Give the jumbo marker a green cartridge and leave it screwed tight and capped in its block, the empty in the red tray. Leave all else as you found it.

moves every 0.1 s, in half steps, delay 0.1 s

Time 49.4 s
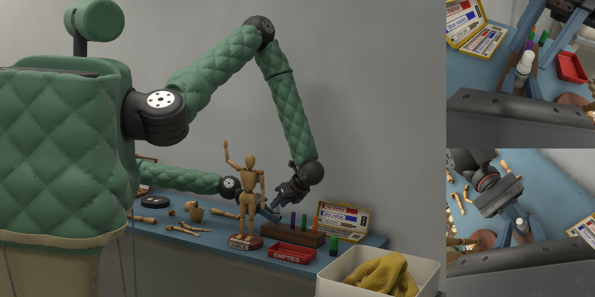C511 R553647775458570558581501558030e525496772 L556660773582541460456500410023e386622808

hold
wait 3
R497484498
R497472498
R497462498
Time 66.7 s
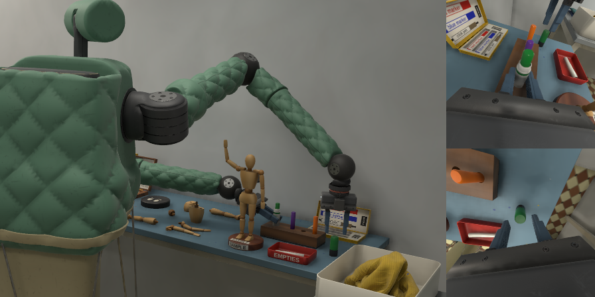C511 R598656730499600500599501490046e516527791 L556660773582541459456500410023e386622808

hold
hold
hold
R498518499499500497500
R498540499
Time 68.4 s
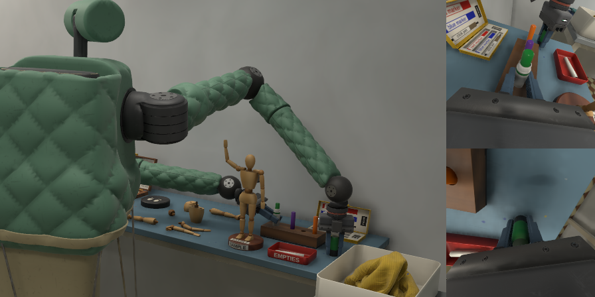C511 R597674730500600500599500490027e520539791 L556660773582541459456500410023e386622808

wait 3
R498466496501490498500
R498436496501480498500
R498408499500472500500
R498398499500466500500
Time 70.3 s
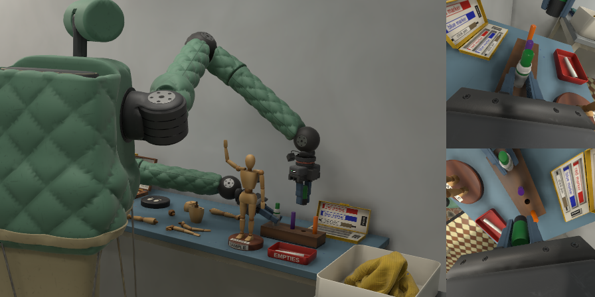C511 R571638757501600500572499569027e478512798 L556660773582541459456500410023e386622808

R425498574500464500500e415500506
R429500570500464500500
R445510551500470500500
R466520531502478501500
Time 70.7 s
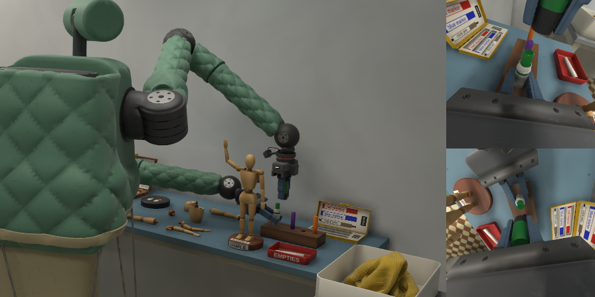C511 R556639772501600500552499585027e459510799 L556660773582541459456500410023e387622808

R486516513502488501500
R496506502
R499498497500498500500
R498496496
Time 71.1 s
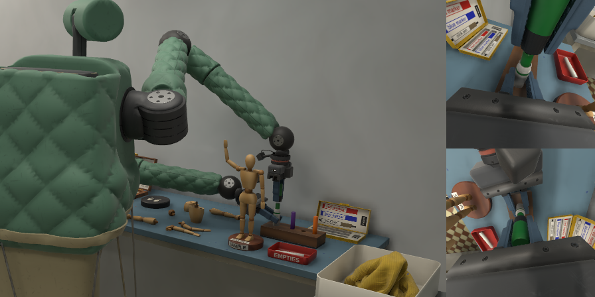C511 R554642775500600501546499589027e455511799 L556660773582541459456500410023e387621808

R497498498
R497510498
R498522499
R498528499
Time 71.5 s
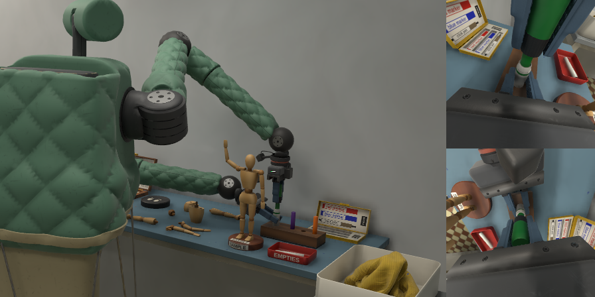C511 R553644775500600501545499589027e455512800 L556660773582541460456500410023e386622808

R498526499
R498522496
R498516496
hold
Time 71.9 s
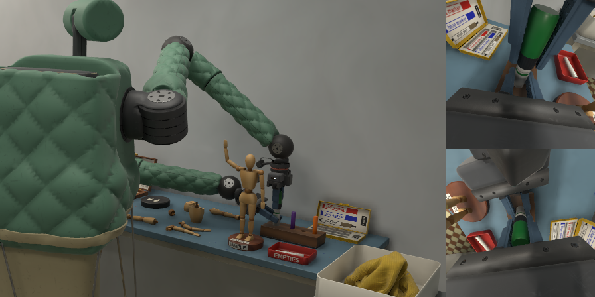C511 R553650775500600501545499589027e457516801 L556660773582541460456500410023e386622808

R498500499
hold
hold
R498500499500546500500e502512504
R498500499500590500500
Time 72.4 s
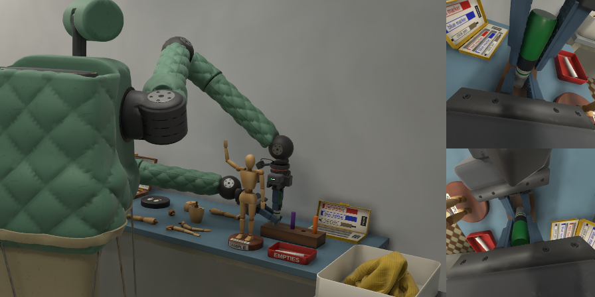C511 R553650775500600501545500589027e458517801 L556660773582541459456500410023e387622808

R498500496499614497500e498514503
R498500496499612497500
R499500497499616497500
R499498497498616499500e496520507
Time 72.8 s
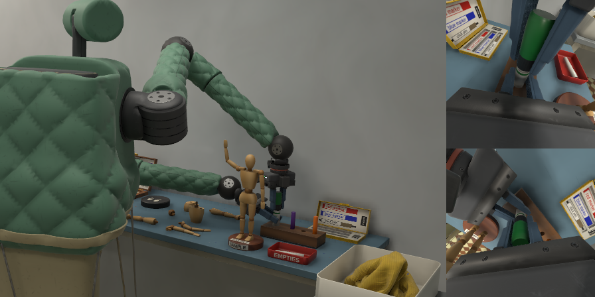C511 R553650775500600500591500541027e457517801 L556660773582540459456500410023e386622808

R498498496499616497500
R498498496499616497500e497516505
R498498496499616497500
R498498496498616499500
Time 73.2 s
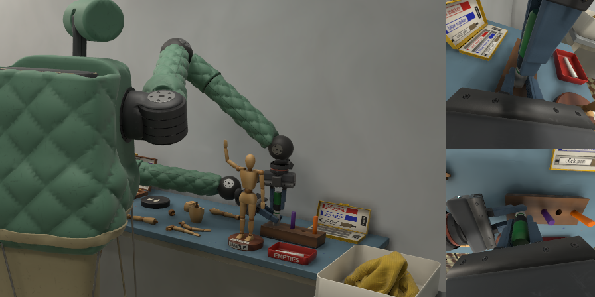C511 R553650775500600500593500462027e456518802 L556660773582540459455500410023e386623808

R498498496498616499500e497518505
R498496496498612499500
R498496496498614499500e497516505
R498496496498608499510
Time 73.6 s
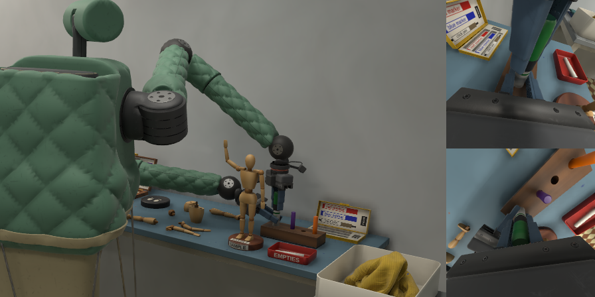C511 R553650775500600500537500407027e456519802 L556660773582540459456500410023e386623808

R497496498498570499500
R497496498498530499500
hold
hold
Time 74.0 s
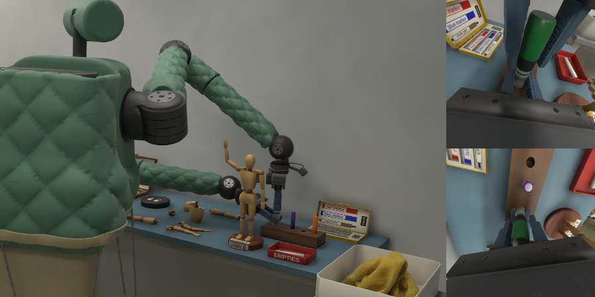C511 R553650775500600499486499401037e455520802 L556660773582541459456500410023e387622808

hold
R499498497500454500500e508506502
R499498497500410500500
R498496499500388500500
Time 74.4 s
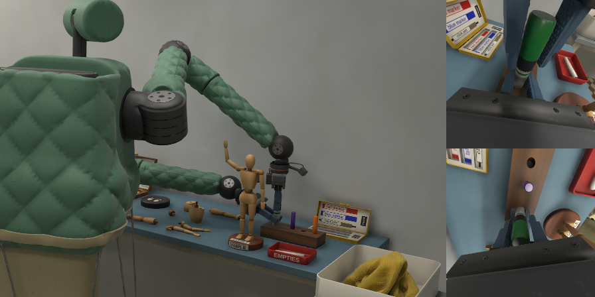C511 R553650775500600499497499400037e455520802 L556660773582541459456500410023e387622808

R497496498500386500500e503506502
R497496498500386500500
R499496497500388500500e512502500
R499498497500388500500
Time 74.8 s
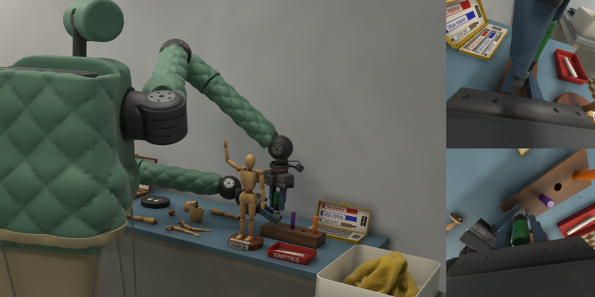C511 R553650775501600499576499435037e456518802 L556660773582541459456500410023e387622808

R498496499500388500500
R498496499500388500500e508508502
R498496499500386500500
R498498499502386501500
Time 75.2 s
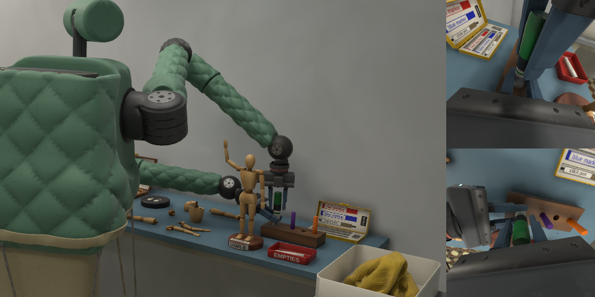C511 R553650775501600500600499498037e456518802 L556660773582541459456500410023e387622808

R498498499500388500500e511508502
R498496499500386500500
R498496499500388500500
R497496498500386500500e508508502
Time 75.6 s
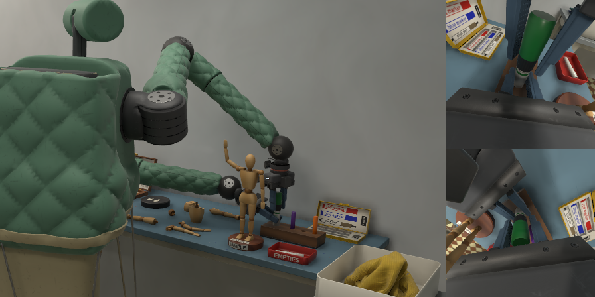C511 R554650775501600500571499570037e458517801 L556660773582541459456500410023e387622808

R497496498500388500500
R498496499500388500500e511504502
R498498499500388500500
R498498499500388500500
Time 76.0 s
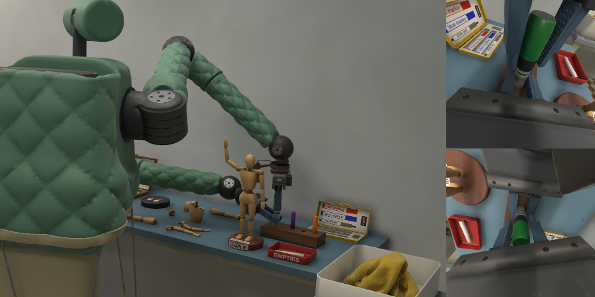C511 R553650775500600500499500600037e458516801 L556660773582541459456500410023e387622808

R498498496500388500500e511506502
R498496496500388500500
R499496497500388500500
R499498497499388502500e511506502
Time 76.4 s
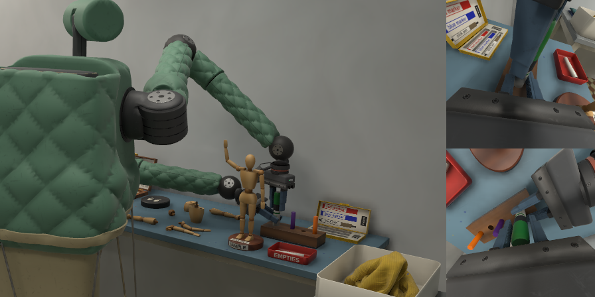C511 R553650775500600500422500562037e459515801 L556660773582541459456500410023e386622808

R498496499499386502500
R498496499502388501500
R498496499502388501500e511502502
R499496497500388500500
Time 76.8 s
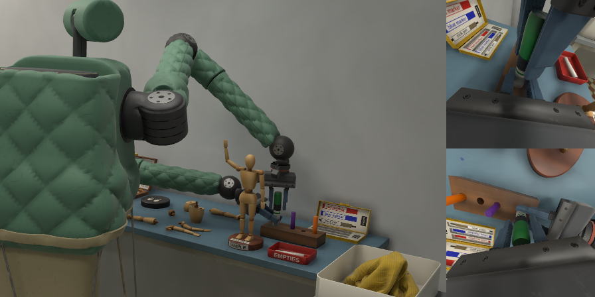C511 R554650775499600499400499497037e461513800 L556660773582541459456500410023e386622808

R498496499500392500500
R497498498500432500500e509504501
R498496499500474500500
hold
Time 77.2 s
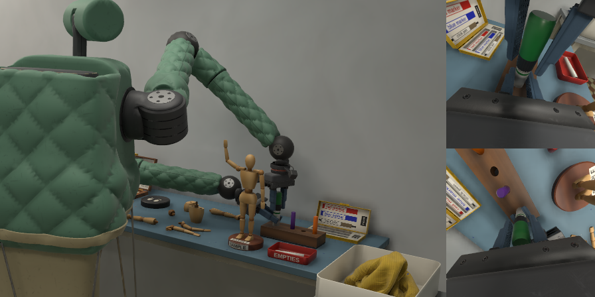C511 R554650775500600499425499434037e462511799 L556660773582541459456500410023e387622808

R498496499500500500463
R497498498
hold
hold
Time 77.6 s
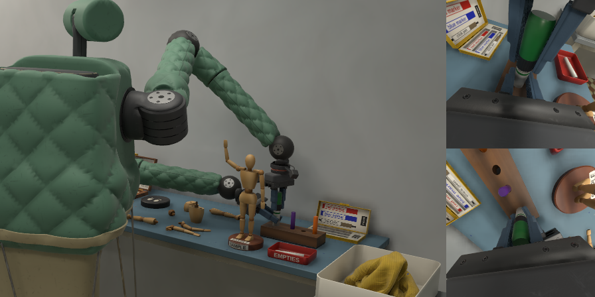C511 R554650775500600499426499433026e462511799 L556660773582541459456500410023e387622808

R499498497500508500500
R498498499500544500500
R498498499500586500500
R498498499500608500500
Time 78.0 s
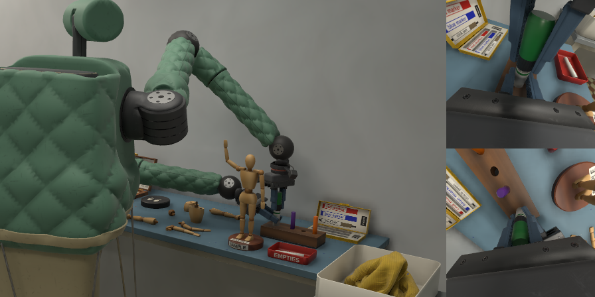C511 R554650775499600499419499442026e462511799 L556660773582541459456500410023e387622808

R498498499501612498500e499518506
R498498499501614498500
R498498499501612498500
R498498499501612498500
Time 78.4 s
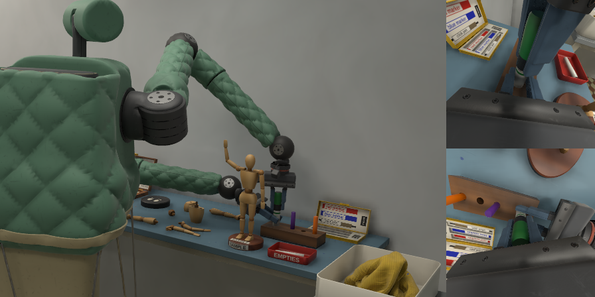C511 R553650775499600499401499516026e461514800 L556660773582541460456500410023e387622808

R500498500501614498500e499516506
R500498500501614498500
R501498498501614498500
R501498498499612497500e496518507
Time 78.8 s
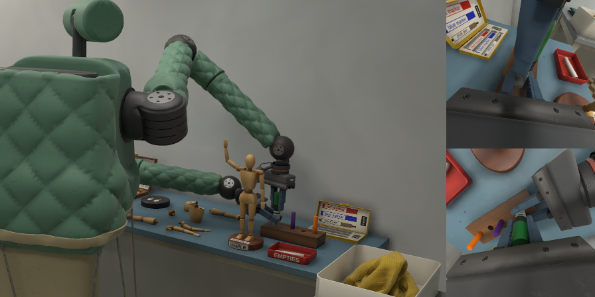C511 R553650775498600500442499582026e460515801 L556660773582541460456500410023e387622808

R501498498499612497500
R501498498499614497500e496518507
R501498498499612497500
R501498498499612497500e497516505
